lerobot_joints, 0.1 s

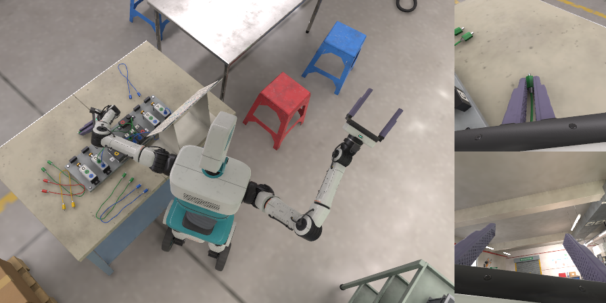R joints 38 144 -17 104 -15 -25 -14, 382 -536 861, 74 -25 62, -13 -96 -24, 128. L joints 34 86 -71 74 49 -77 -53, 210 798 17, -38 66 -65, 86 50 0, 13. Torso joints 387. Base. Camera -581 -115 1995, 44 5 -90, 31 -94 10
{"right_j1.pos": 38.2, "right_j2.pos": 144.1, "right_j3.pos": -17.3, "right_j4.pos": 103.5, "right_j5.pos": -15.5, "right_j6.pos": -24.5, "right_j7.pos": -14.0, "right_grip.pos": 100, "left_j1.pos": 34.4, "left_j2.pos": 85.9, "left_j3.pos": -71.5, "left_j4.pos": 74.4, "left_j5.pos": 48.9, "left_j6.pos": -77.2, "left_j7.pos": -52.6, "left_grip.pos": 10, "t1.pos": 387.4, "forward.pos": 0.0, "left.pos": 0.0, "turn_left.pos": 0.0}

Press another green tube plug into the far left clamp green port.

{"right_j1.pos": 38.3, "right_j2.pos": 144.0, "right_j3.pos": -17.4, "right_j4.pos": 103.5, "right_j5.pos": -15.6, "right_j6.pos": -24.5, "right_j7.pos": -14.0, "right_grip.pos": 100, "left_j1.pos": 35.3, "left_j2.pos": 89.3, "left_j3.pos": -70.2, "left_j4.pos": 77.7, "left_j5.pos": 50.6, "left_j6.pos": -78.3, "left_j7.pos": -54.1, "left_grip.pos": 0, "t1.pos": 387.3, "forward.pos": 0.0, "left.pos": 0.0, "turn_left.pos": 0.0}
